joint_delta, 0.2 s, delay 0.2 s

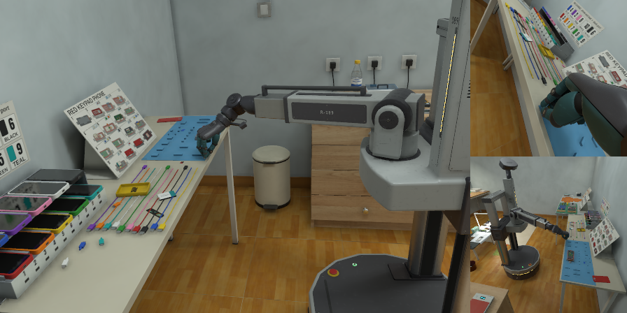R joints 30 86 108 47 -64 -83, 689 -209 803, 26 1 -97, 77 60 21, 0, tips 16 43 121, 24 53 121, 7 52 123, -8 29 69, -17 31 61. Torso joints 516. Base. Camera 420 1181 1405, 10 -91 -40, -99 -8 -7

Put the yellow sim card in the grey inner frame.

R494521508491490521501t500505498i500499500m500497499r500500499l501500501 B500500500
